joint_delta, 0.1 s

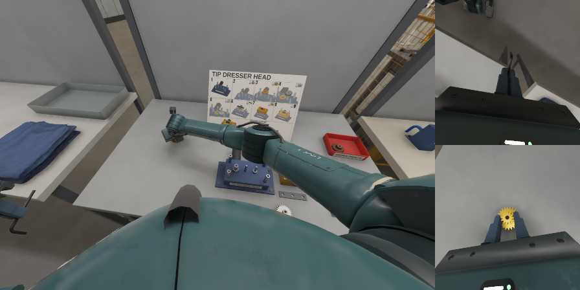R joints 63 -9 -83 43 -140 50 44, 625 104 878, 54 20 -82, 34 -94 0, 26. L joints 91 103 -89 129 -89 91 -154, 277 422 1048, 0 0 -100, -1 100 0, 4. Torso joints 475. Base. Head -10 50. Camera 105 -13 1398, 63 -11 -77, -17 -99 0

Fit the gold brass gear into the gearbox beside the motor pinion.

R529537510594505563525474 L500500500501500500500497 B500500500 E500500
